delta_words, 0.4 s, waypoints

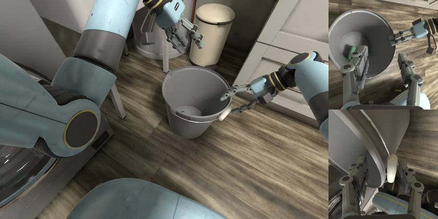R 247 442 333, -59 80 8, 62 51 -59, 56. L 81 245 404, 62 78 7, 65 -46 -61, 55. Head 21 55. Camera 699, 0 82 57, 100 0 0

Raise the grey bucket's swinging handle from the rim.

R left 8 down 8 away 9 tipaway 2 tipleft 1 L right 0
